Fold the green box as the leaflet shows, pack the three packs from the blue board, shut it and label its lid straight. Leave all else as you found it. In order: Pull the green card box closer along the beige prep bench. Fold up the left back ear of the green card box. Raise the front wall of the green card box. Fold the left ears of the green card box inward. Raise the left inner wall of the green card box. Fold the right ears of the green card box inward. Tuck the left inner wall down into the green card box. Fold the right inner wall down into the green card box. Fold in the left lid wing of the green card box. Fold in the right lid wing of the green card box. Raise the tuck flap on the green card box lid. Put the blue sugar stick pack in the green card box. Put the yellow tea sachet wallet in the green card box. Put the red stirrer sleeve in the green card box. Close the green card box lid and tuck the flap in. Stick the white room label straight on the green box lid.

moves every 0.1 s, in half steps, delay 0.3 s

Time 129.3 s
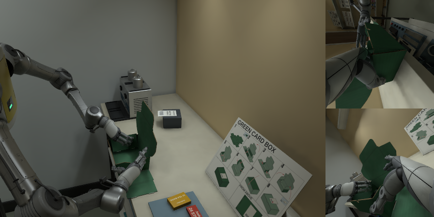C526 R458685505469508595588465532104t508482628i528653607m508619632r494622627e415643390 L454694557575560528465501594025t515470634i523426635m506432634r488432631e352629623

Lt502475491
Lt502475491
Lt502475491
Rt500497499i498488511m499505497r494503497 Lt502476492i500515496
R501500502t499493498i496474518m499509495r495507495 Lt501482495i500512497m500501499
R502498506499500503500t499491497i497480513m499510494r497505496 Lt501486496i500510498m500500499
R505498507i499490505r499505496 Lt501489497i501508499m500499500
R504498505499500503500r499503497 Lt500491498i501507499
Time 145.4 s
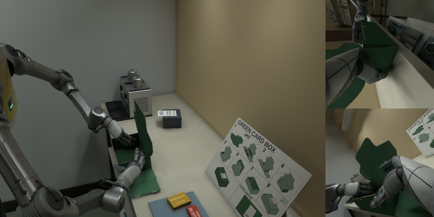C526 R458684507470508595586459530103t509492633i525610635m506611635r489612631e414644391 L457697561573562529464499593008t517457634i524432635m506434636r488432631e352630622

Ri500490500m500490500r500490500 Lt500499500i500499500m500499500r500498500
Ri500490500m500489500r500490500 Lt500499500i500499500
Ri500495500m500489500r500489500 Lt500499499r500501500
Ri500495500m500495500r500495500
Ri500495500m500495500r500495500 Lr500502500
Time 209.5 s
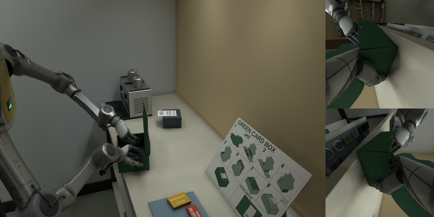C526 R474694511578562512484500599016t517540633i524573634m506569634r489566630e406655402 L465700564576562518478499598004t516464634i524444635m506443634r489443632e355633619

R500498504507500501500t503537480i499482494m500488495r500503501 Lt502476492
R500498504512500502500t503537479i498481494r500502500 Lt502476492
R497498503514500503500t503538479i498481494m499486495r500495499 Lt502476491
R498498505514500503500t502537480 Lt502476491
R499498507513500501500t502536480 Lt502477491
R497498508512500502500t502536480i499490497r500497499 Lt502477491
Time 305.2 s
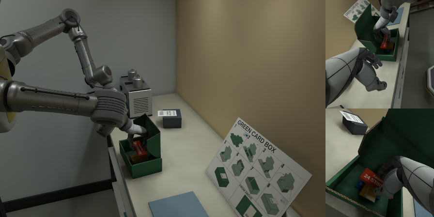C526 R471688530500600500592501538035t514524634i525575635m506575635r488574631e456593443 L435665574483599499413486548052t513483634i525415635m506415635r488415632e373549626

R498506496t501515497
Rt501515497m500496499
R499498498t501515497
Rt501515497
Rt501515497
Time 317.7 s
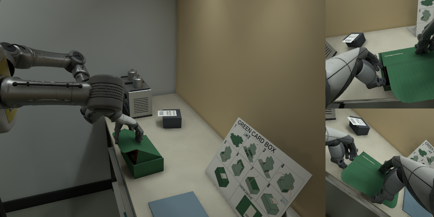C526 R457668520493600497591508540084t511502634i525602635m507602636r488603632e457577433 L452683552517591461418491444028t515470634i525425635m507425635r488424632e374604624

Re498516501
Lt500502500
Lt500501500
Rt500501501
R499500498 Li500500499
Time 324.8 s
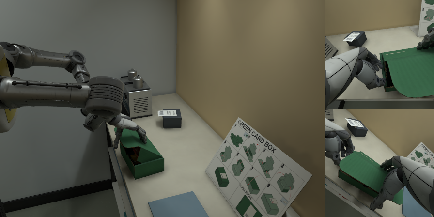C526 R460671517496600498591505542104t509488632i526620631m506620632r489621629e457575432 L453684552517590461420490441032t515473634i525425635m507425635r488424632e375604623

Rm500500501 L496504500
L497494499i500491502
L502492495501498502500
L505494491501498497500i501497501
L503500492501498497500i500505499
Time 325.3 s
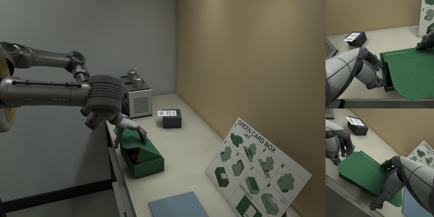C526 R460671517494600498591506542104t509488632i526620631m506620633r489621629e457575432 L452684552517591461420489441034t515474634i524422636m507425635r488424632e375604624

L500508496i500507498
L498516496i500507498
L497522499i500506499e506510493
Lt500499500i500506499
hold
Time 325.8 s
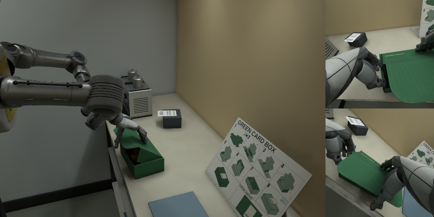C526 R461671517494600498591506542104t509488632i526620631m506621633r489621629e457575432 L454683551519591462421491440035t514474634i525421636m507425635r488424632e376605622

Li500507499
Rm500498500
Lt500498500i499505500
R504498500497500503500m501498500
R508498503496500506500
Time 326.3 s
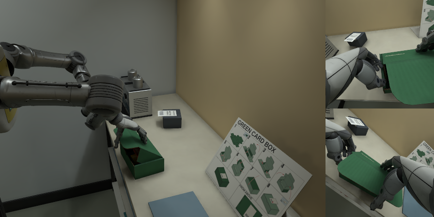C526 R460671517494600498591506542104t509488632i526620631m506621633r489621629e457575432 L454684551518590462421490440034t514475634i525425635m507425635r488424632e376605623

R508504503501500497500 L494520496
R504512500505500487500
R504520500508500483500 Lt501497500
R505522502510500483500t500503501 Li499504500
R511524504508500483500e498536501
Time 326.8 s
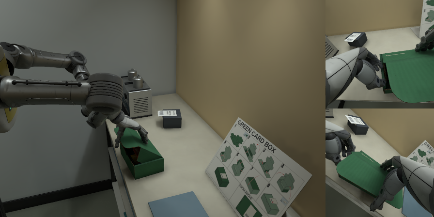C526 R462671518495600497591506542104t508486631i526620631m507620633r489621629e457576432 L454684551519590462421491439033t514475634i525425635m507425635r488424632e376605622

R513522505506500484500t501504501m499500501
R510514502t501505501 Lt501497500
R504506500t501505501 Li499503499
Rt501505501 Lt501496500
hold
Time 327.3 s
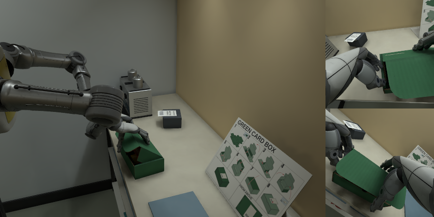C526 R464676519510599504590489542104t508486631i526620631m507621633r489620629e457585432 L454683551519590462421491439033t514475634i525425636m507425635r488424632e376605622

R504504500502500499500t500500499i499495502m500494501r500495501
R510508502503498497500t499504501i499492503m500492501r500492502
R514512503503498492500t499504501r500491502
R518514505t500507502i500496501m500497500
R520518507501500497500t500506502r500501500
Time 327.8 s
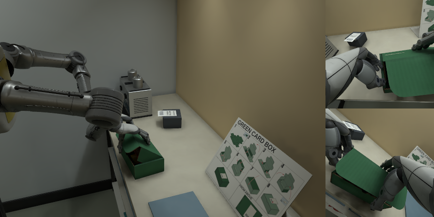C526 R465676519511599505590488542104t508487630i525618632m506619633r489617630e457586432 L454683551519590462421491440032t515474634i525425635m507425635r488424632e376605623

R523518508t499505502m500499501r500498501 Lt500498499
R523516508t499503501i500498501
R524514509t499504501r499500500e500500511 Li499503500
R524512509t499503500r500499500e500500511
R524508509500500500500t499503501i500497502m500497501e500502511
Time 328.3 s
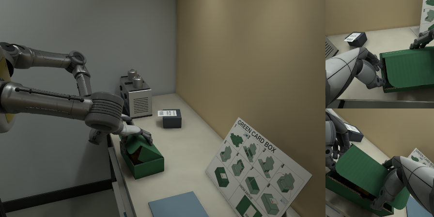C526 R469679521516599507589483542104t509488631i525615633m506616634r489613631e456589433 L454684551519590462421491440032t515474634i525425635m507425635r488424632e376605622

R524504509502500499500t499503501i500496502m500496501r500498501e500504504 Lt501496500
Rt499496499i500502499m500502499r500505498e500502504 Li500501500
R507500501t499495499
Rt499495499i500505498
Ri500507497 Li500501501
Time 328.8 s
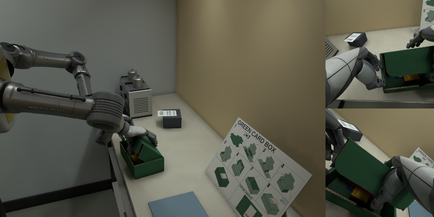C526 R475681524515599507589483542104t509490632i525612635m506612635r489612631e456589435 L454684551519590462421491440033t514474634i524426635m507425635r488424632e376605622

R497500499t500501500
R489496494
R477492488t500503501 Lt501496500
R470488485
R467488484499500503500t500503501 Li500499500
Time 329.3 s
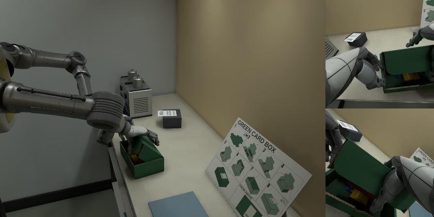C526 R475681524515599507589483542104t508484630i524614634m506616634r489617629e456589434 L454683551519590462421491439032t514474634i525426635m507425635r488424632e376605622

R467490484496500506500i501505498e502484495
R467490484495500509500i501504498e503478497
R463480485494500511500t500502500i501503498e503472497
R463470485494500516500i500501498e503464497
R480472493488500527500i500502498m500496501e504442505
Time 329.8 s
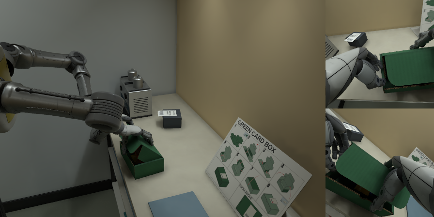C526 R467678520513599506590485542104t508486631i525618633m506619633r489617629e457586432 L454683551519590462421491440032t515474634i525425635m507425635r488424632e376605623

R499480503481500537500t500499500i500502497e505432522 Le502512495
R512484508483500536500i501505496e503436527
R517488510490500526500i500500498
R524498511495500513500i500498501m501498500 Li500499500
R529508511i500496503
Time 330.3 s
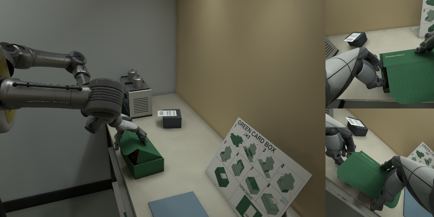C526 R461672518491600495590510542104t508487631i525619632m506617633r489617629e457573434 L454684551519590462421491440032t515473634i525425635m507425635r488424632e376604622

R529508511i500497502
R526506510 Li499500501
R516502506m500501500
Lt500498499
Li500499501
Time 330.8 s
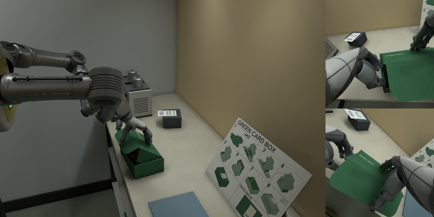C526 R467672521482598492589520541104t508485631i525617632m507615633r489617629e457571438 L454684551518590461421490440032t515473634i525425635m507425635r488424632e376604622

Rt500503501m500501500
Li500498501
Rt500503501
R502502499t500504501 Li500497501
hold
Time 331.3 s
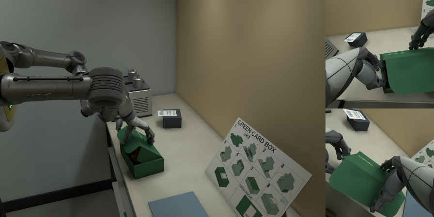C526 R468672522483598492589519541104t508485630i525616633m507616633r489617629e457571438 L454684551519590462421492439032t515474634i525426635m507425635r488424632e376605622

Lt501496500
hold
Li500496501
hold
R500502500t500500501i500498502m500497502r500497502
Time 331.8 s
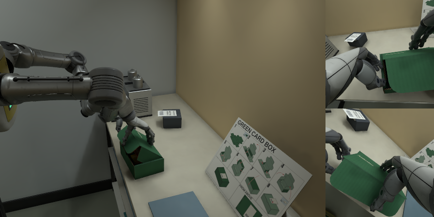C526 R469673522483598492589519541104t508486631i525616633m507616633r489617629e457572438 L454684551519590462421491439032t515474634i525426636m507425635r488424632e376605622

R499504498501502497500t500499500i500494503m500493502r500493502 Lt500497500
R498506496502502495500i500491503m500490502r500490502
R500504496503500492500i500489501m500489500r500490501 Li500496500
R500502496505500491500t500509503i500497501m500498500r500496500
R500500496505500491500t501513504i500501500
R501500497504500489500t501515505i499500501m500501501r499500500
R502502499505500487500t500510503i499498501m500498501r500498500 Lt500499501
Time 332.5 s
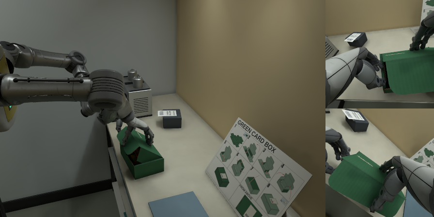C526 R469673522487599494590514541104t508484631i525607635m507606635r489606631e457574437 L454684551519590462421491440032t515473634i525425635m507425635r488424632e376604622

R502506499507500486500t500508502i500496501m500496500r500497500
R504506498506500489500t500506501r500497500 Li500498501
R504504498503500492500t500505501
Rt499504501 Lt500501500
Rt499504501m500499500
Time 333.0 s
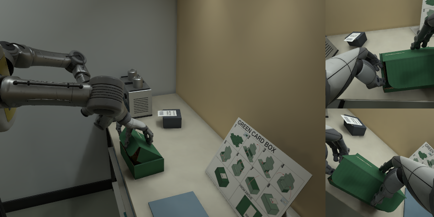C526 R469674521498600499591503541094t510496635i525605637m507605636r489604631e457578434 L454684551518590461421490440031t515472634i525424635m507425635r488424632e376604622

R500500500t499504501 L500500500500500500500i500498501
Rt499504501i500499500
Rt499504500
Rt499503500 Lt500501500
Rt499503500 Li500499500
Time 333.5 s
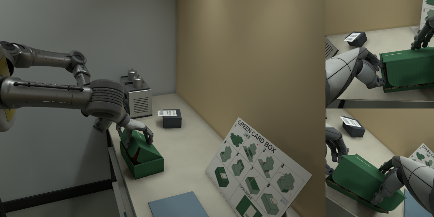C526 R470674521500600499591501541091t510498635i525605637m507604635r488602631e457579434 L454683551518590461421490440033t515473634i525423636m507425635r488424632e376604623

Rt499503500r500499500
R497500499501500502500t499504501 L497506497i500501500
R497496497500500504500t499504501 L495516498501500502500i499502500
R495496498500500504500t499503500i500499500m500499500 L492524497i499502500
R497498499501500497500t499503500 Li499502500
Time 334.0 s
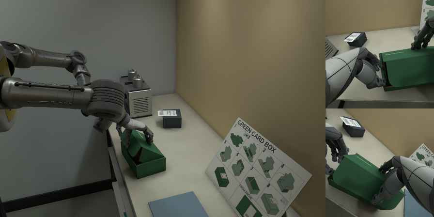C526 R470674521500600499591501542090t510498635i525604637m507604635r488602631e457579434 L454683551518590461421490440034t514474634i525423636m507425635r488424632e376604623

R502502499505500491500t499502500i500498500
R504504498506500489500t499503500 Li498503500
R504504498505500487500t499504500r500499500 Li498504500
R502504499505500487500t499504500
R502504499506500489500t499504501m500499500r500499500 Li498504500
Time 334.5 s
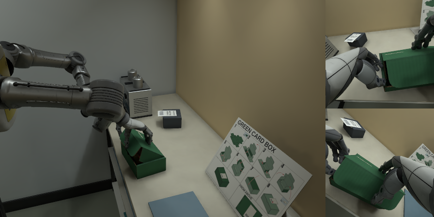C526 R469673521502600501591498542089t510498635i525603637m507603635r488602631e457580432 L454684551520590462421492440033t515473634i526423636m507425635r488424632e376605622

R502502499503500492500t499504501i500499500r500499500 Li498505500
Rt500504501m500499500
Rt500504500 Li498505499
R500500500t499504500 L500500500500500500500
Rt499504500 Li498505499
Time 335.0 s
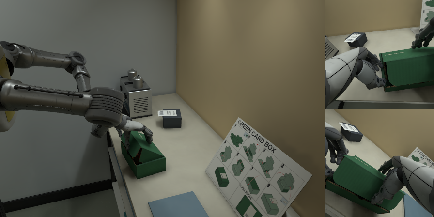C526 R470674521511599505590488541087t510499635i525602637m507602635r488600631e457584432 L454684551520590462421492440033t515474634i525423636m507425635r488424632e376605622

Rt499503500m500499500r500499500 Li499501500
Rt499502500 Li501498500
Rt499503500 Li501497501
Rt499503500i500499500m500499500r500499500 Li502497501
Rt499503500 L497502499t500501500i501497501
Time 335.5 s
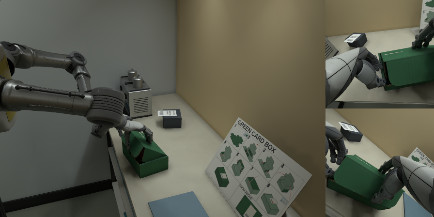C526 R470674522511599505590489541085t510501635i525601637m507602635r488600631e457584431 L455683552520590462421492440031t515474634i523428635m507425635r488424632e375605623

Rt499503500 L495512498500500504500i501497500
R499502498502502499500t499503500m500499500r500499500 L494520496
R499502498505502491500t499503500 L494520496i500497500
R499504498506500484500t499503500i500499500
R497508499507500482500t499503500i500498499m500499500r500499500 L495520498i499498501
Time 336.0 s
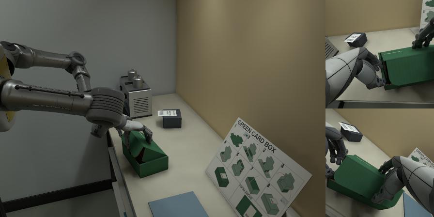C526 R470674521511599505590488541083t511502635i525601637m507601635r488599631e457584431 L454684551519590462421491440032t515474634i526426635m507425635r488424632e375606622

R497510497508500483500t499503500m500499500
Rt500504500m500498500r500498500 Li498499501
Rt500505500i500499500m500497500r500498500
Rt500505500i500498500r500497500 Lt500502500
Rt500505500i500497500m500498500 Li498498501
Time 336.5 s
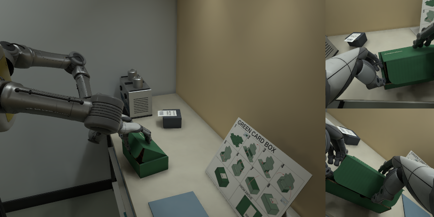C526 R470675521523597510588475540080t511503635i525599636m507599635r489597631e456591430 L454684551520590462421492440032t515473634i526425635m507425635r488424632e375606622

Rt500505500i500497500m500498500r500497500 Lt500503501
Rt500505500m500497500 Li497498502
Rt500505500i500498500r500498500
R501500502503496497500t500502500i500499500m500499500r500499500
R503502503505488491500t500499500i500501500m500501500r500501500
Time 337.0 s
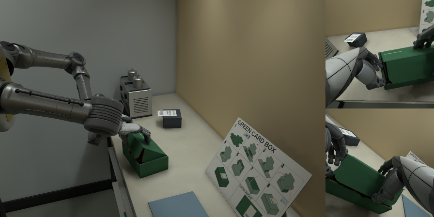C526 R470675521523597511588474540074t511506634i525596636m507596635r489594631e456591430 L454684551520590462420492440032t515473634i526425635m507425635r488424632e375606622

R509506505503486492500i500501500e499504492
R515508504e500500500
R518510507e501498508 Li498497500
R519512509499500503500e500502511
R518514507t500503500e499506509
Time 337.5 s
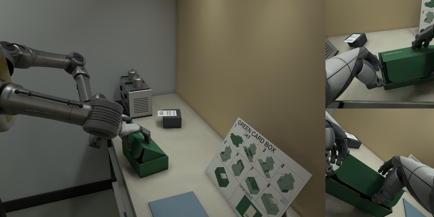C526 R471675522527595514584470545077t511504634i525596636m507597636r489594631e455592429 L454683551520590462420493440032t514474634i525425636m507425635r488424632e375606622

R516516506499500503500t501504501
R511516504t501505501
Rt501506501
hold
Rt501506500
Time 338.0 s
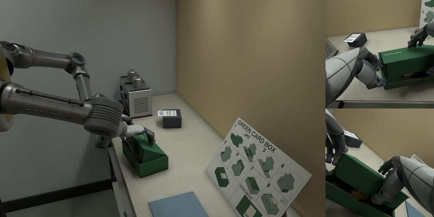C526 R475679524524596513585472546078t511502634i525596636m507597636r489594631e455593431 L454684551520590462420492440032t515474634i525425635m507425635r488424632e375606622

Rt501506500
R503504501501500497500t500503500i500503500m500502500r500505500
R503512501t500502500
R500518500503500497500t500501500r500504500
R500520500503500497500 Lt500502500
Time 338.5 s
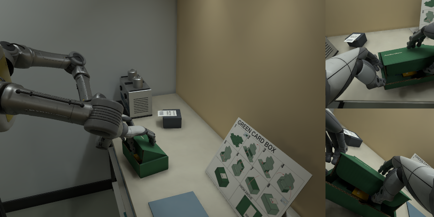C526 R475679524524596513584472546076t511505634i525596636m507597636r489594631e455593431 L454684551520590462420492440032t515474634i525425635m507425635r488424632e375606622

R500516500t500502500
hold
Ri500499500
R500504500500500500500
Ri500498500
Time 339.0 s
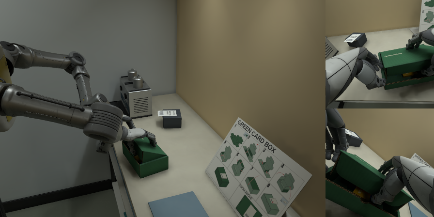C526 R476683524527595515584469545081t511503634i525600636m507600635r489599631e454597431 L454684551520590462420492440033t515474634i525425635m507425635r488424632e375606622

Rm499499500
Rt500509500i500495500m500497500r500496500
R496502500497500503500t500509500i500496500r500495500
R493500499497502503500t500508500
R490498498500502500500t500506500r500499500
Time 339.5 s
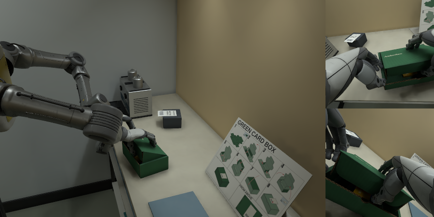C526 R476683524527595515584469545081t511503634i525600635m506599635r489599631e454598431 L454684551520590462420493440033t515474634i525425635m507425635r488424632e375606622

R489500496t499505500i500495501r500499500e501498502 Li498498501
R489500494t499504501m500496500
R489498496497500503500t499504501 Li498497502
R492498497497500508500t499504500
R495500498497500508500t499504500
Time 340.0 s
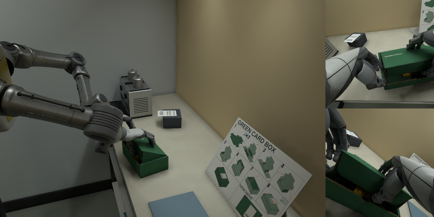C526 R474682524528595515584469544078t511506634i525600635m507600635r489597631e455597431 L454684551520590462420492440033t514474634i525425635m507425635r488424632e375606623

Rt499504500 Lt500499500
Rt499504500
R496502500499498503500t499504500
Rt499504500 Lt500499500
R496504500499500503500t499504500 Li498496500
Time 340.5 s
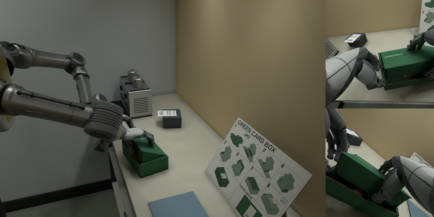C526 R474682523525596513585472545078t511506634i525600635m507601635r489597631e455595431 L454683551521590462420493440033t514475634i525426636m507425635r488424632e375606622

Rt499504500 Lt500499500
Rt499504500 Lt500499500i498496500
Rt499504500
R497504499498500505500t498504500 Li498497501
R500506500496500511500t498504500
R501508502494498511500t498504500
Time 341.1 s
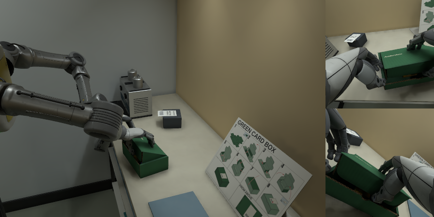C526 R474682523524596513585472545078t511506634i525600635m507600635r488597631e455595431 L454684551520590462420492440033t515474634i525424635m507425635r488424632e375606622

R501510502492498512500t498504499r500499500
R500512500493500514500t498505500r500499500 Li498498501
R500510500493500514500t498505500i500497500m500497501
R500510500494500511500t500506500m500498501r500499500
Rt500507500r500499500
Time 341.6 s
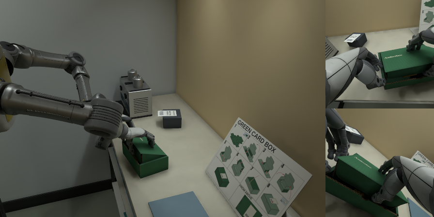C526 R474682524518598509586479546077t511505634i525598636m507599634r489595631e456592432 L454684551520590462420493440032t515473634i525424635m507425635r488424632e375606622

Rt500510500i500496500m500496501 Lt500501500i498499501
Rt500511500i500495500r500498500
Rt501513500i500494500m500495501
Rt501514500i500493501m500494501r500498500
Rt501515499i500492500r500498500
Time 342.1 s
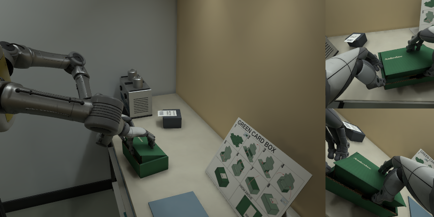C526 R474682524515599508587483546077t511505634i525597635m507599634r489594631e456591433 L454684551520590462420493440033t515474634i525424635m507425635r488424632e375606622

Rt501515499i499491500m500493501r500498500
Rt501516499i499490500m500492501r500498500
R497510499497500508500t501516499i499489500m500491501r500497500
Rt501517499i499489500
R500512500495500509500t500516499r500498500
